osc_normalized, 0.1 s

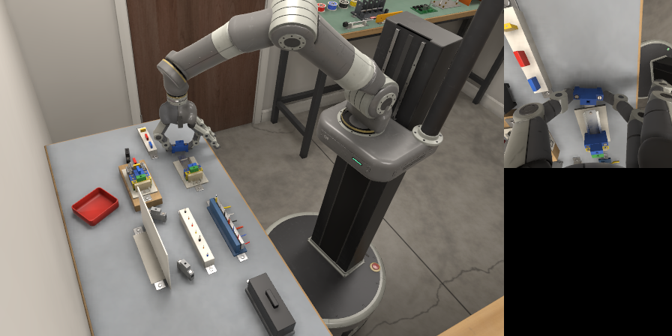R 490 -356 932, 0 0 -100, -91 41 0, 47, tips 0 -36 175, 30 114 166, 0 34 177, -30 117 162. Camera 983 539 1831, -49 -53 -70, -79 61 9

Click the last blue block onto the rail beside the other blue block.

[0.001, 0.003, 0.035, 0.000, 0.000, 0.000, 0.58, 0.000, 0.000, 0.000, 0.000, -0.009, 0.006, 0.000, 0.000, 0.000, 0.000, -0.010, 0.006]
